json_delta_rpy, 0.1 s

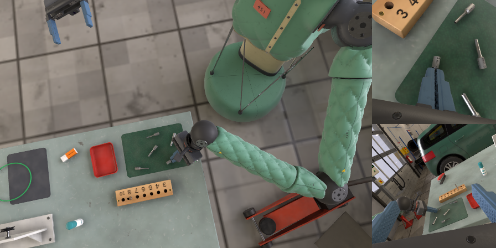R 635 -430 327, 57 82 -7, 75 -56 -35, 110. L 733 9 20, 53 -21 -82, -36 -93 1, 2. Camera 783 105 1066, -17 -13 -98, -60 80 0

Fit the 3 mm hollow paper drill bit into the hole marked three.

{"left": {"position": {"x": 0.1, "y": 0.0, "z": 5.9}, "grip": 0.00}}
